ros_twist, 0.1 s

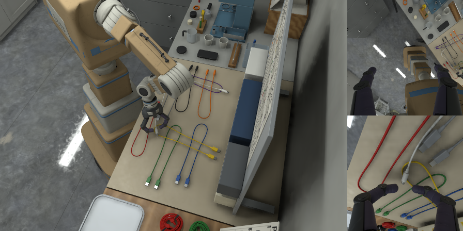R 23 -454 35, -7 -29 -96, 97 -23 0, 27, tips 0 -22 130, 0 21 131. L 358 197 556, 0 0 -100, 0 -100 0, 126, tips 0 75 146, 0 -74 147. Base. Camera -298 -1099 1177, 31 48 -82, 82 -57 -3

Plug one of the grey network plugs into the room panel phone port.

right_twist: {linear: {x: 0.002, y: 0.003, z: 0.005}, angular: {x: 0.00, y: 0.00, z: 0.00}}
right_gripper: {position: 0.026}
right_thumb: {thumb_x: 0.000, thumb_y: 0.000, thumb_z: 0.000}
right_index: {index_x: 0.000, index_y: 0.000, index_z: 0.000}
left_twist: {linear: {x: 0.000, y: 0.000, z: 0.000}, angular: {x: 0.00, y: 0.00, z: 0.00}}
left_gripper: {position: 0.126}
left_thumb: {thumb_x: 0.000, thumb_y: 0.000, thumb_z: 0.000}
left_index: {index_x: 0.000, index_y: 0.000, index_z: 0.000}
cmd_vel: {linear: {x: 0.000, y: 0.000}, angular: {z: 0.00}}
